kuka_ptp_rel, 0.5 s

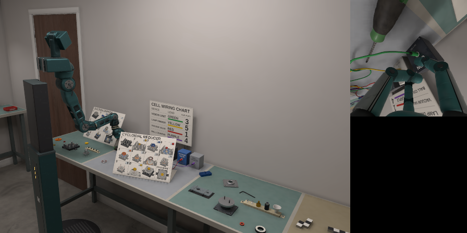R joints -3 12 90 -15 -100 -10, 547 -20 950, 66 -8 -75, 73 30 61, 29, tips 0 22 125, 20 12 153, -20 12 152. Torso joints 840. Base. Camera -640 -1905 1805, 65 71 -28, 74 -67 3

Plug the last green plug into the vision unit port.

PTP_REL {A1 2.42, A2 -8.02, A3 17.94, A4 1.13, A5 -2.84, A6 0.01}
GRIP(29.3)
